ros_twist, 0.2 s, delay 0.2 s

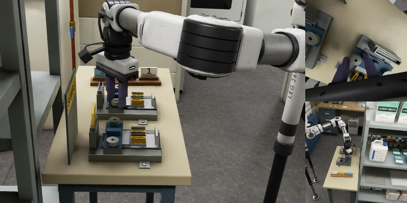R 618 -250 55, 0 0 -100, 39 -92 1, 33. Base. Camera 892 637 511, -35 -83 -44, -93 37 5

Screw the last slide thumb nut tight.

twist: {linear: {x: 0.000, y: 0.000, z: 0.003}, angular: {x: 0.00, y: 0.00, z: 0.70}}
gripper: {position: 0.019}
cmd_vel: {linear: {x: 0.000, y: 0.000}, angular: {z: 0.00}}
